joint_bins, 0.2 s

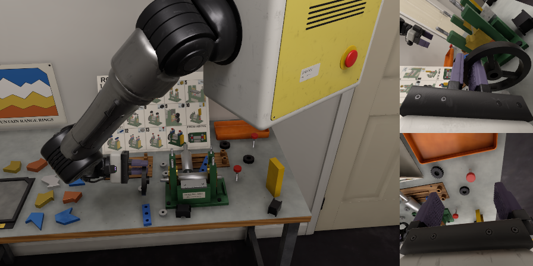R joints 76 56 -124 114 60 -54 -78, 370 -299 189, 0 0 -100, -52 -86 0, 86. L joints 32 31 -73 52 140 -92 -16, 357 179 118, -52 -85 -8, -33 28 -90, 12. Torso joints 702. Base. Camera -422 521 830, 66 -48 -57, -59 -81 -1

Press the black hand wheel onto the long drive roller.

128 127 128 128 128 128 128 232 129 116 121 110 139 118 132 0 128 128 128 128
